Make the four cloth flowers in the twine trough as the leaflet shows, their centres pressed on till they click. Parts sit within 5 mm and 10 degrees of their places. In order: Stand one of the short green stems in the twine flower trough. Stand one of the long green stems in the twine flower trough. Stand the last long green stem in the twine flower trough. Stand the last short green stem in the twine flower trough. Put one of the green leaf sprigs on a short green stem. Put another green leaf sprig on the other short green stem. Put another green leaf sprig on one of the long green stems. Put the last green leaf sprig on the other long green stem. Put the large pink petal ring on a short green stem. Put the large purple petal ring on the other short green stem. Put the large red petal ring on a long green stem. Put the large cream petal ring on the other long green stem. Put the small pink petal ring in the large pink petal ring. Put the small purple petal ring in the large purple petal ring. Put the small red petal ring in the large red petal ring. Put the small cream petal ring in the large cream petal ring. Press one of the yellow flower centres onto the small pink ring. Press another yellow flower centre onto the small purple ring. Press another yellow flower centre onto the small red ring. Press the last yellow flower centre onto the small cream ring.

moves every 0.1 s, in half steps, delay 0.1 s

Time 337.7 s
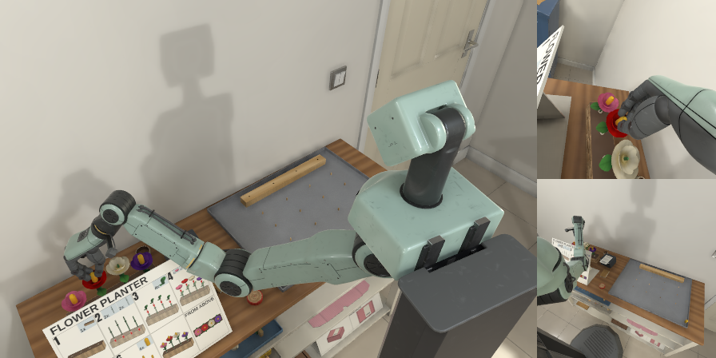C542 R374753429500600499400500492006t520542649i531568650m508567650r487550572e478732414

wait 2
Rt500502500i500499500
Rt500499500i500499500m500499500r500500499
Ri500501500m500501500
hold
Rt500499500i500502500m500502500
Ri500502500m500502500
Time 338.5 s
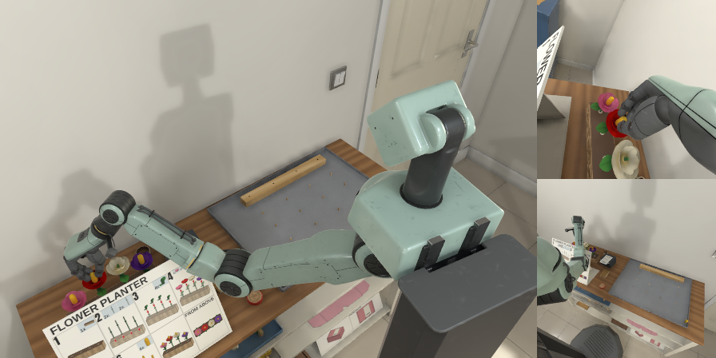C542 R374753429500600499400500492009t520541649i531569650m508568650r487550573e478732414

Rt500495500i500506500m500507500r500500501
Rr500499503
Rt500498500r500499505
Rm500501500r500499505
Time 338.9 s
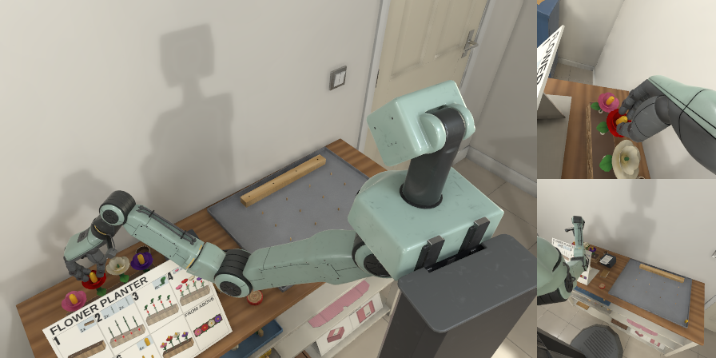C542 R374753429500600499400500492019t519537649i531574650m508575650r487549575e478732414

R500498500i499500500
R500494500
R500492500r500500501
R502490501
